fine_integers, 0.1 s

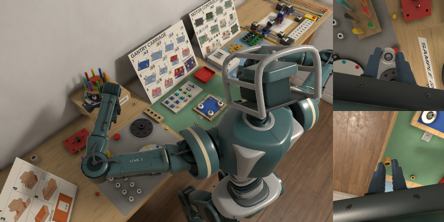R 374 -280 969, 0 0 -100, 59 81 0, 13. L 405 439 1028, 6 24 -97, 98 -18 1, 28. Base. Camera -300 485 1946, 56 -26 -78, -43 -90 0
37401,-27952,96935,9664,29858,6,1304,40512,43902,102834,-22860,-19033,-3004,2840,0,0,0

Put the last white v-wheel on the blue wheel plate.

37405,-27951,96910,9663,29863,15,0,40875,37684,102243,-23015,-19143,-2543,22,-4,-16,0
